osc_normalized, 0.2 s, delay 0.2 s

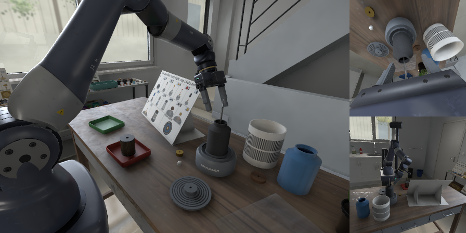R 604 -16 226, -4 -48 -88, 100 -8 0, 75. Base. Camera 104 -372 438, 59 70 -40, 77 -64 3

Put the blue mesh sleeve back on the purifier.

[0.145, -0.235, -0.022, -0.011, 0.000, 0.071, -0.36, 0.000, 0.000, 0.000]
